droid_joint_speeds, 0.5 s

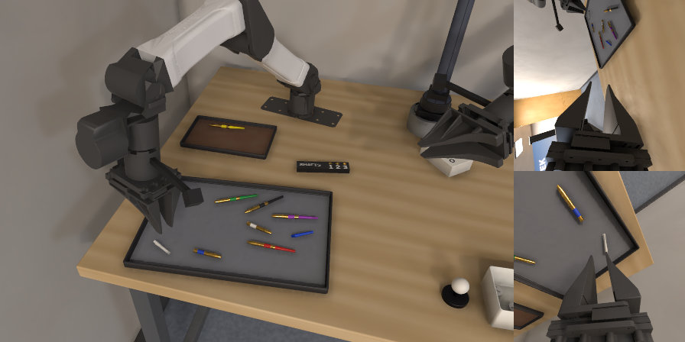R joints -11 50 51 72 91 91, 564 -356 847, 12 -3 -99, 97 -20 13, 22. L joints 51 -24 149 -9 103 92, 292 10 945, 73 -53 -43, -30 32 -90, 26. Camera 958 12 1398, -69 -33 -64, -43 90 0

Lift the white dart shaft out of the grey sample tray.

[-0.02, 0.07, -0.12, 0.03, 0.00, 0.09, 0.71, 0.00, 0.00, 0.00, 0.02, 0.01, 0.12, 0.65]
